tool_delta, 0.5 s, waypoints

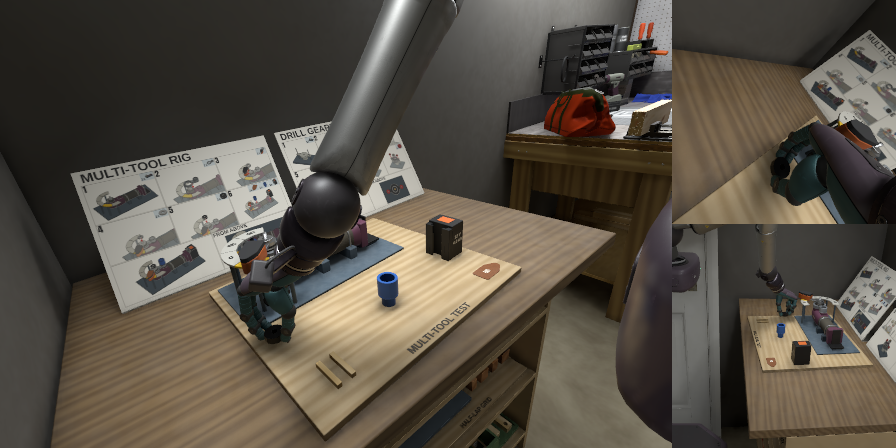R -134 334 388, 0 100 0, -90 0 43, 24, tips 15 27 124, 24 66 125, 6 66 125, -10 40 61, -21 39 56. Base. Camera 373, -5 40 92, 99 12 0

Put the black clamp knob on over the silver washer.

R483512381500501511485t502520494i498488496m500489496r500501496l500501497 B500500500
